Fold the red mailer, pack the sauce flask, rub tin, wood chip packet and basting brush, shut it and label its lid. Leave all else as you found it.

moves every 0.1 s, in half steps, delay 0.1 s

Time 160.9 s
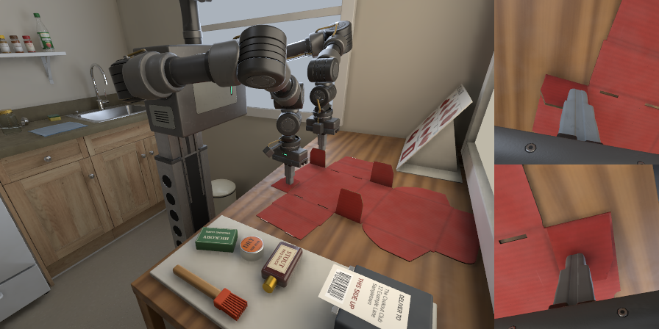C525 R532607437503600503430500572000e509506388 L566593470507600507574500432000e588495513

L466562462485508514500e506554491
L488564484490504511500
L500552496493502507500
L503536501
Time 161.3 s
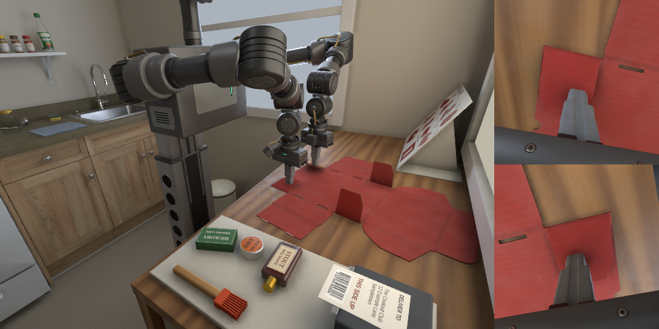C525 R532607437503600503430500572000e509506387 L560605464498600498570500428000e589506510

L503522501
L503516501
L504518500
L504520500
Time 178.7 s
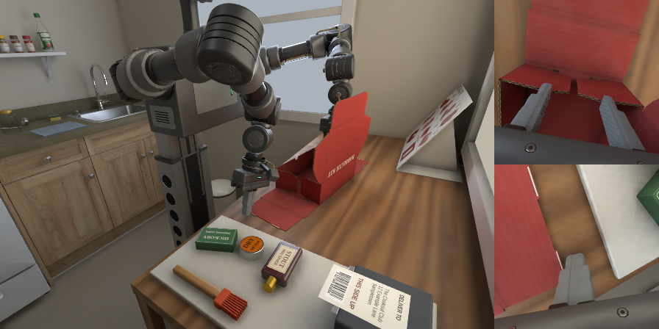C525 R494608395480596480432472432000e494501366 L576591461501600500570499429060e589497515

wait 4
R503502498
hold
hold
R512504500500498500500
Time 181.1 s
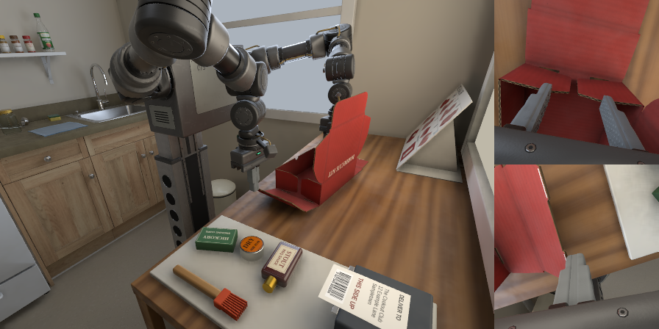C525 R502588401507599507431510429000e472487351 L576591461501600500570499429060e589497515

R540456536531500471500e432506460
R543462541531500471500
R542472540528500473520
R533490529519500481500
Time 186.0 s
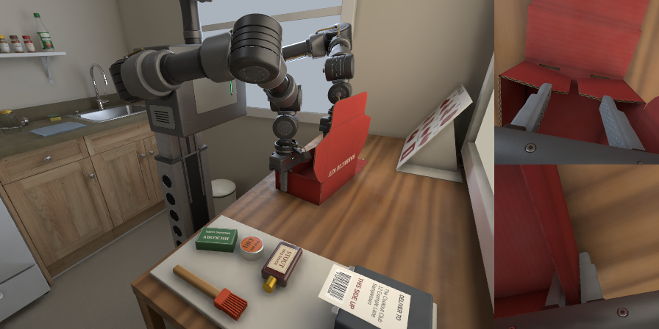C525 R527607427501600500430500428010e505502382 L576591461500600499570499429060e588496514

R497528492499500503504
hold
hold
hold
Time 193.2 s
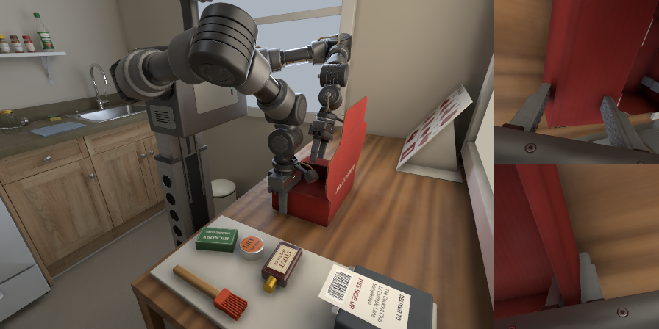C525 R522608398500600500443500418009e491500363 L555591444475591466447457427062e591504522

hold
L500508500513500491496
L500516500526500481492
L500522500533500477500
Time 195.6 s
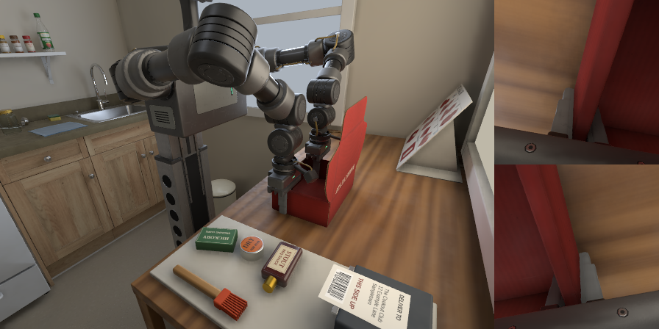C525 R522608398500600500442500418009e491500362 L558607448500600500442500419009e583503492

L502528503500500500500
L503526505
hold
hold
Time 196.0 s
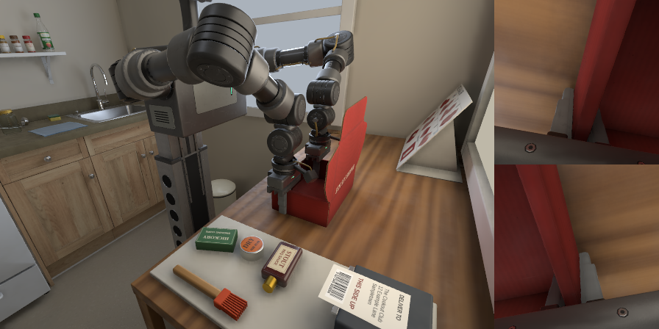C525 R522608399500600500442500418009e491500362 L558608448500600499442500419010e583504493

hold
L503502501500500500500
hold
hold
hold
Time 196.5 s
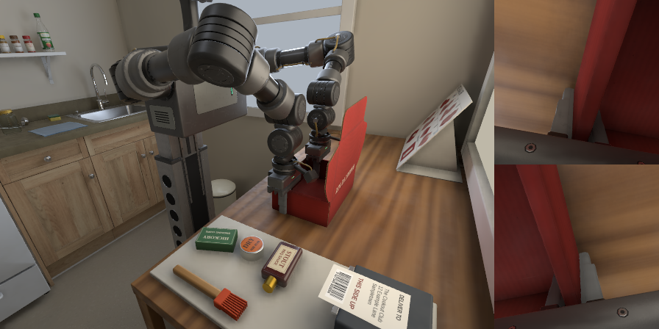C525 R522608398500600500442500418009e491500362 L558608448500600499442500419009e583504493

hold
L500500500
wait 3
R500502500500500500515 L500500500500500500515
hold
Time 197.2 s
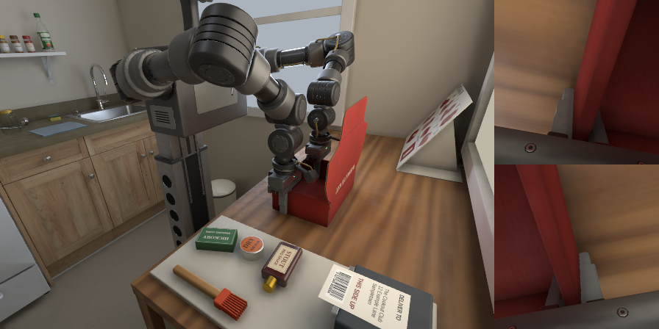C525 R522608398500600500442500418009e491500362 L558608448500600499442500419010e583504493

hold
hold
R500496500 L500496500
R500464500 L498468501
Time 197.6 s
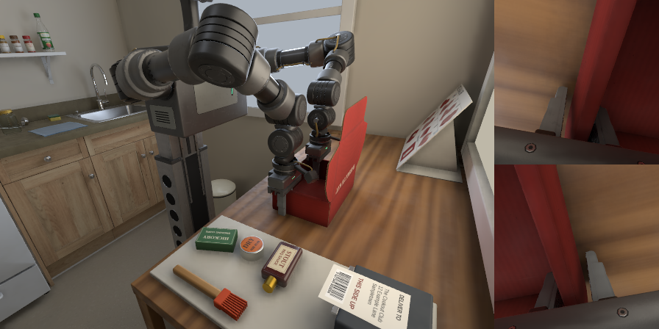C525 R522609398500600500442500418024e491500362 L558608448500600499442500419024e583504493

R500424500 L498434501501500502500
R498398501 L497404499
R498398501498502501500 L496396500
R498430501 L497424499
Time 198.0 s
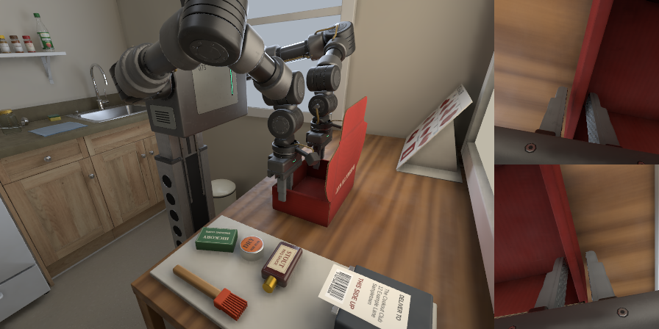C525 R522594398500600500442500418024e488491362 L558595448500600500442499419024e582497495

R500470500
L502498499
R503504498501500502476 L502504499500500500476
hold
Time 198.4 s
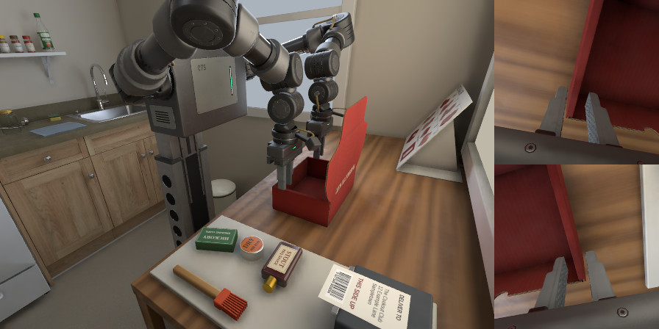C525 R522588398500600500442500419024e485484362 L558588448500600500442500419024e581490497

R498500501
hold
L500500500
hold
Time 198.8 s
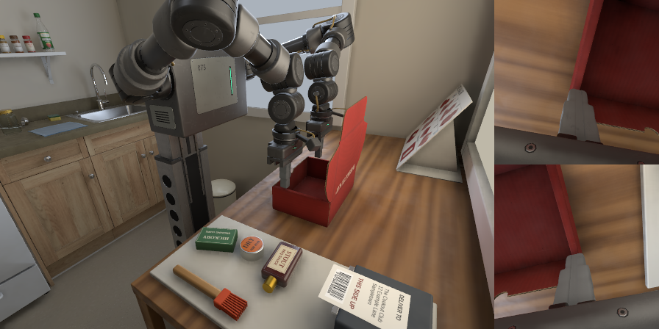C525 R522588398499600500442500419000e486485362 L558588448500600500442500419000e581490497

hold
R500506500e502498503 L500506500
R498512501 L500512500
R501514502 L500516500
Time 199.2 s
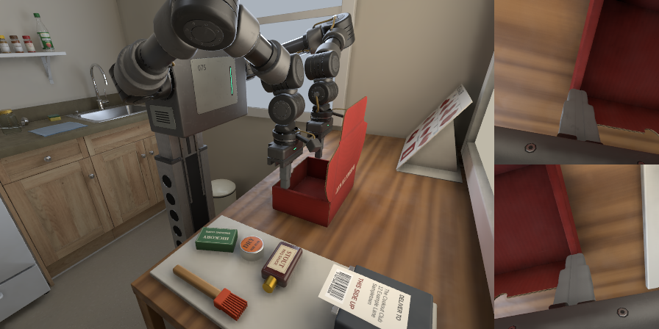C525 R522589398499600500442500419000e486485363 L558589448500600500442500419000e582491497

R500514500 L500514500
R500514500 L500516500
R499518498 L501520502e497506492
R499520498 L501522502e497506492
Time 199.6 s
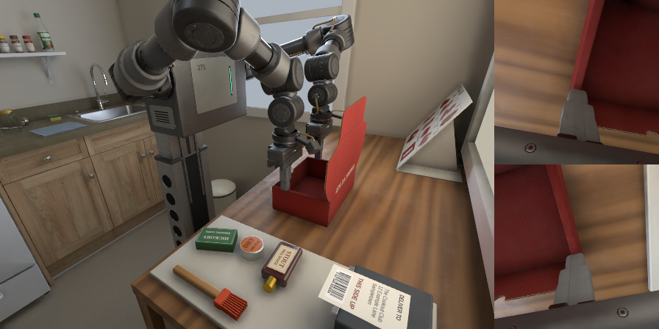C525 R523590399500600500442500419000e487486363 L558590448500600499442499419000e582491496

L501520502503500501500e500512493
Le502514496
hold
hold
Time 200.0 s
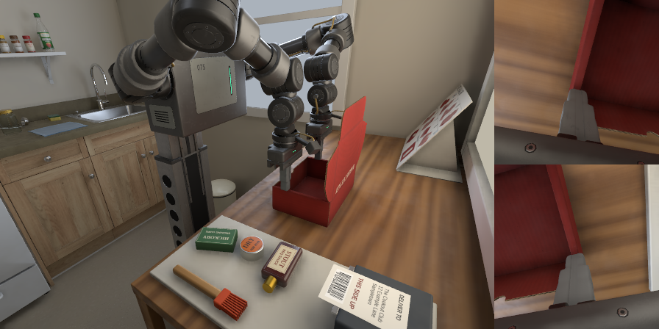C525 R523590399500600500442500419000e487486363 L558590448501600499442500419000e581491496

hold
R494476494501500502540 L509478506
R487440487500504500540 L517440513501496502500
R477432460494526499540 L532430520499472498500
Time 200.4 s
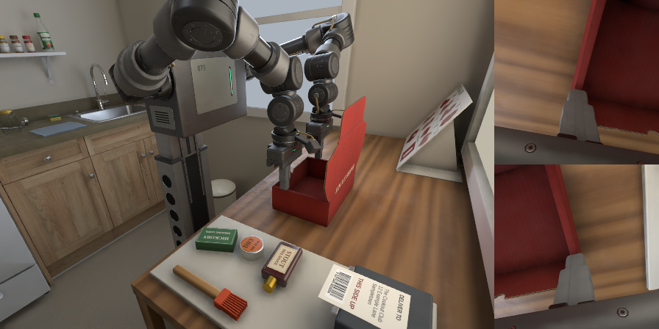C525 R522585397500600500441500419012e483482362 L560585449500600500443500418000e581487499

R460456438487550499540e452462476 L535452532500446496500
R453482419485566498540e453480471 L543474537501428494500
R455496410483570496530e456490471 L550484534502424496500
R463508405485572498500e463502471 L552488533502422496500
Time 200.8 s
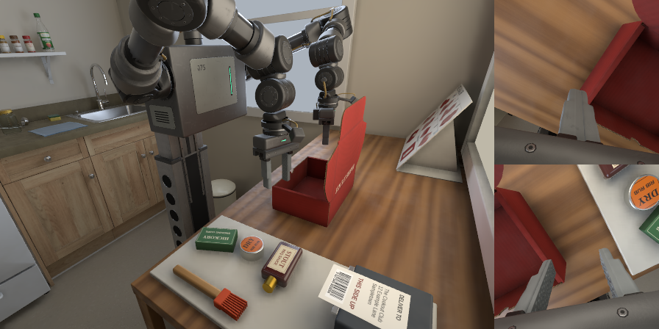C525 R513579383500600491414495449069e474477356 L568578455503600501482501402000e583484508

R473514406483572496500 L550488534503424493500
R487522409482574497500 L547486536503424493500e506494532
R498528411482572497500 L545486538501426494500e503490531
R510534411482572497500 L548486538501424494500e497478528
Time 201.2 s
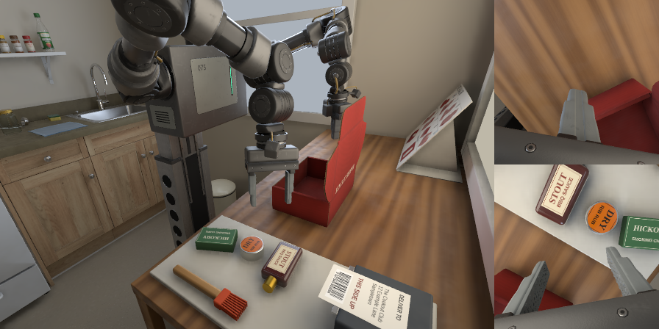C525 R510583364495598481400494498070e471481352 L577575462505600504534502406000e584482515

R518538413483570496500 L549486535501424494500e496476527
R518540413483570496500 L549486535501424494500e498486527
R515536419483566496500 L544486531501430494500
R510524449489544498500 L528492522501454494500
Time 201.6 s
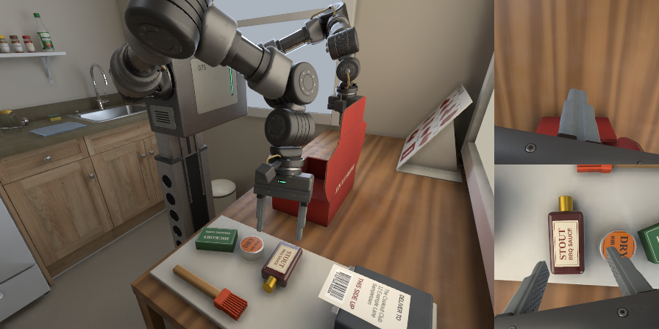C525 R513591347486596475411498545070e475489352 L587572469506600508576501435000e584479520

R504510481494518499500 L511496510501480497500
hold
R498498501
hold
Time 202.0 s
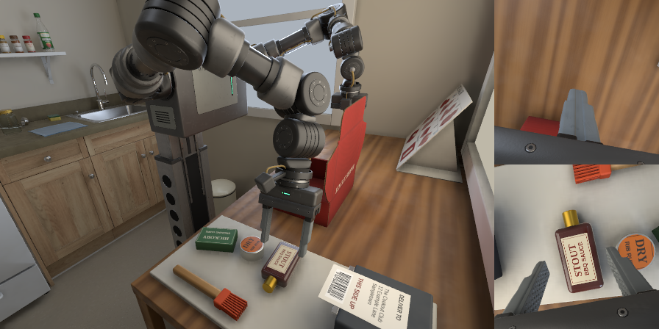C525 R514592345484595474415500552070e476491352 L588572471506599508582500442000e584479521

R502500499500500500500
hold
L498500501
hold
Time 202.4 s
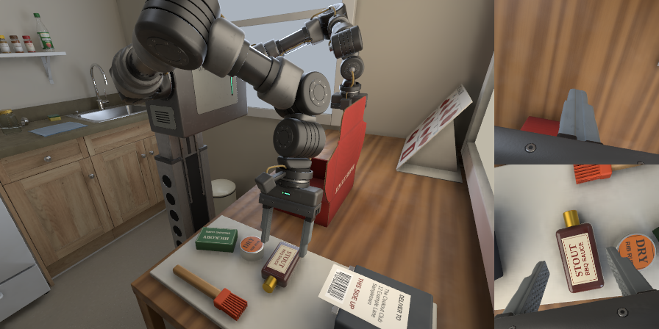C525 R514592344484595474415500552070e476491352 L588572471506599508582500442000e584479521

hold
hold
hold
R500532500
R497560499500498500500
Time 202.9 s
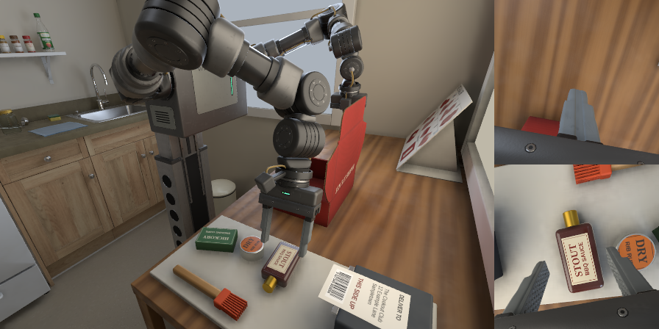C525 R514592344484595474415500552070e477492352 L588572471506599508582500442000e584479521

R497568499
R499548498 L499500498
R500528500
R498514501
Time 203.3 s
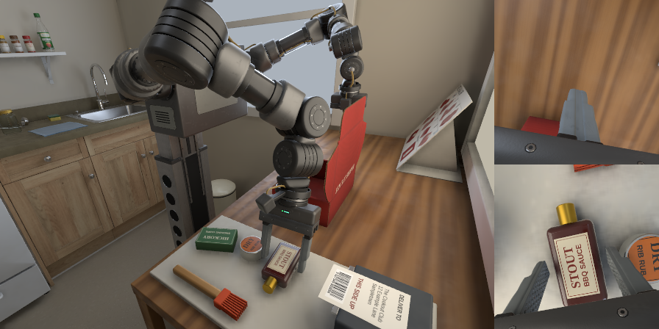C525 R514604344484595474414500551071e479500351 L588572470506599508582500442000e584479521

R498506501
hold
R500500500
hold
